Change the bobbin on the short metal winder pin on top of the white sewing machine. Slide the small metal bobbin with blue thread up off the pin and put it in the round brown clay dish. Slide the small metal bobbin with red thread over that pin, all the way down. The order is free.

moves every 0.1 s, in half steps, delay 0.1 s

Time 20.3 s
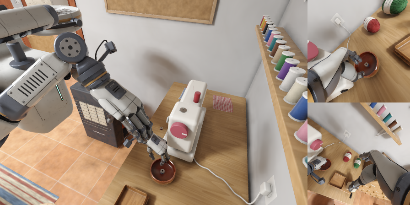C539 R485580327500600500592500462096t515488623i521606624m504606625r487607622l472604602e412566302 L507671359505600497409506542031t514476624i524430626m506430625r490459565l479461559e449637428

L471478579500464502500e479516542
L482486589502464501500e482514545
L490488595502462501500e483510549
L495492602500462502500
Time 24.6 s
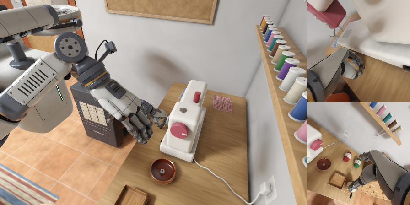C539 R485580327500600500592500462096t515488623i521606624m504606625r487607622l472604602e412566302 L514681424505600503413506450004t515462622i523443624m506442623r490460559l479461554e437642453

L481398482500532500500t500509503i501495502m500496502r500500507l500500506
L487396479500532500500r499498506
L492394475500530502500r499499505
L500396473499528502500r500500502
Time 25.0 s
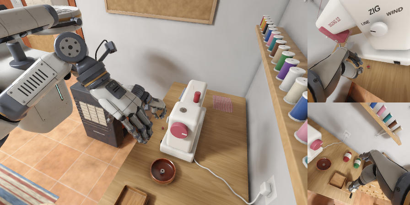C539 R485580327500600500592500462096t515488623i521606624m504606625r487607622l472604602e412566302 L510660420506600502405506471008t515464624i524441625m506441624r490460564l479461558e440637459

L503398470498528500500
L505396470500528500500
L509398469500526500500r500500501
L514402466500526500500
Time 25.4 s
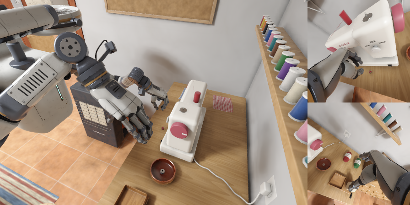C539 R485580327500600500592500462096t515488623i521606624m504606625r487607622l472604602e412566302 L511637414506600501401506491012t515467624i524440625m506440625r490460565l479461559e450629456

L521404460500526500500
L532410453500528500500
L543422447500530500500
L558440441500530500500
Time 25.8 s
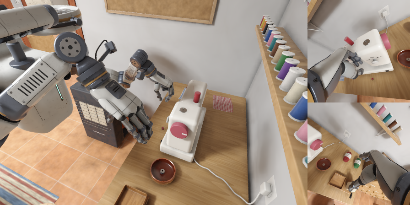C539 R485580327500600499592499462096t515488623i521606624m504606625r487607622l472604602e412566302 L516616405505600500401505511012t515467624i524440625m506440625r490460566l479461559e461617447

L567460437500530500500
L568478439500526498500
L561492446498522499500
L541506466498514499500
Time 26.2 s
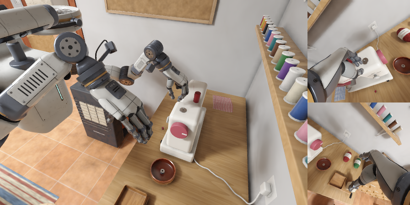C539 R485580327500600499592499462096t515488623i521606624m504606625r487607622l472604602e412566302 L529606392504600499405504532012t515467624i524440625m506440625r490460566l479461559e468604435

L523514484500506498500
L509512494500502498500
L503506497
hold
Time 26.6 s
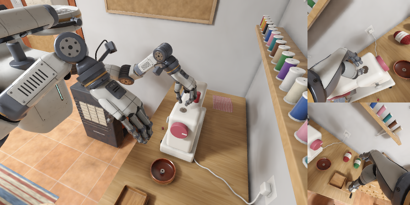C539 R485580327500600500592499462096t515488623i521606624m504606625r487607622l472604602e412566302 L535608387504600498408505539012t515467624i524440625m506440625r490460566l479461559e468601431

hold
hold
L487496513500496500500t500506500i500493500m500493500
L472492527500490500500t500509500i500490500m500490500
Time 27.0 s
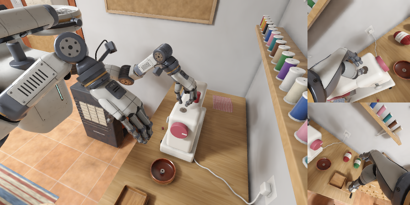C539 R485580327500600500592500462096t515488623i521606624m504606625r487607622l472604602e412566302 L535608387505600498408505539013t515467624i524439625m506440625r490460566l479461559e468602431

L449494547500484500500
L434500561500478500500
L432520568500474500500
L439546570500472502500
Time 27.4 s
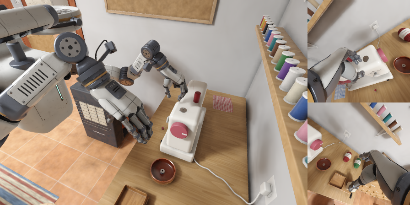C539 R485580327500600500592500462096t515488623i521606624m504606625r487607622l472604602e412566302 L523607398506600498404507526030t515475624i524430625m506430625r490460566l479461559e467608439

L453572563500474502500e462556565
L470588554500478502500
L482598545501480504500
L491602539500482502500
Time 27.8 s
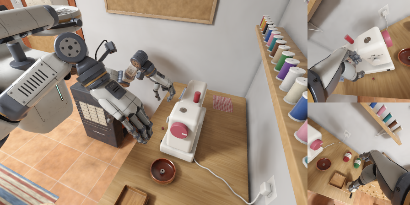C539 R485580327500600500592500462096t515488623i521606624m504606625r487607622l472604602e412566302 L514623411506600499401506508031t515476624i524430625m506430625r490460566l479461559e458620452

L496606536500482502500
L498606533500482500500
L499604529500480500500
L498606527500478500500
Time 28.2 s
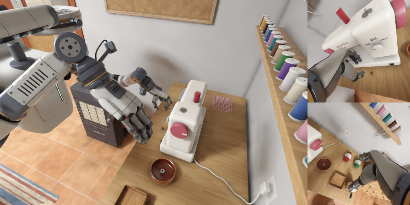C539 R485580327500600500592500462096t515488623i521606624m504606625r487607622l472604602e413566303 L513646418506600500400506495031t515476624i524430625m506430625r490460566l479461559e447630460

L500606527500476500500
L502604524500474500500
L502600518500474500500
L503592514502476500500
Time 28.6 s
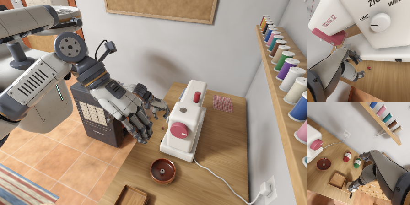C539 R485580327500600500592499462096t515488623i521606624m504606625r487607622l472604602e412566302 L513668424505600501403505477031t515476624i524430625m506430625r490460566l479461559e437638461

L504568507502484500500
L501542504500492500500
L500522500
L500508500
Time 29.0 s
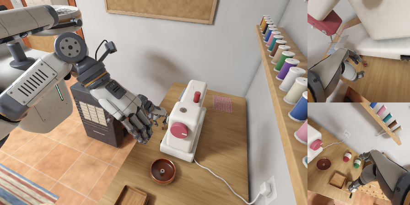C539 R485580327500600500592499462096t515488623i521606624m504606625r487607622l472604602e413566303 L514681425505600502406505467031t515476624i524430625m506430625r490460566l479461559e434642458

hold
hold
hold
L506514501
L510528500
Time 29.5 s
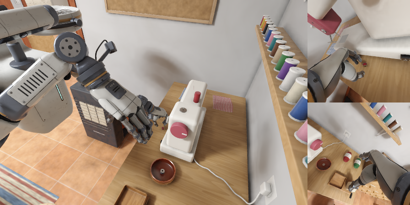C539 R485580327500600500592499462096t515488623i521606624m504606625r487607622l472604602e413566303 L514682425505600502406505467031t515476624i524430625m506430625r490460566l479461559e433642458

L504530499
L494520499e495500503
L485510497
L485500497
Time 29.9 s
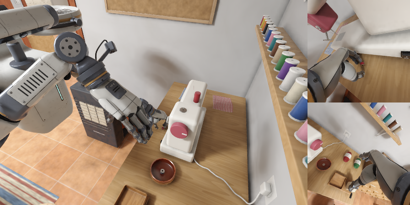C539 R485580327500600500592499462096t515488623i521606624m504606625r487607622l472604602e413566303 L514688425505600502406505467031t515476624i524430625m506430625r490460566l479461559e433643457

L485492497
L487486499500498500500
L495488497500494500500
L503492495500490500500
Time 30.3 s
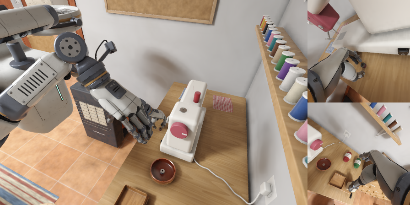C539 R485580327500600500592499462096t515488623i521606624m504606625r487607622l472604602e412566302 L511686425505600502406506466031t515476624i524430625m506430625r490460566l479461559e431643458

L507494494500486500500
L507496496500486500500
L507498496500490500500
L505500497500492500500
